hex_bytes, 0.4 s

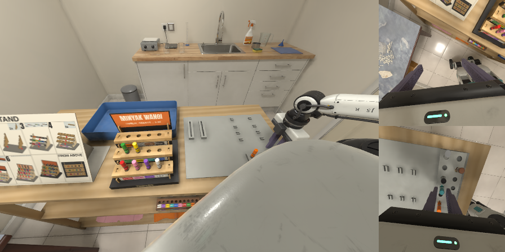R 377 486 333, 0 100 0, 6 0 -100, 28. L -450 237 -33, 0 100 0, 80 0 60, 128. Base. Head -37 45. Camera 561, 0 71 71, 100 0 0

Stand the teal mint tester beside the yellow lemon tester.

803801846800800800C8B800800800800800800000800800800800800
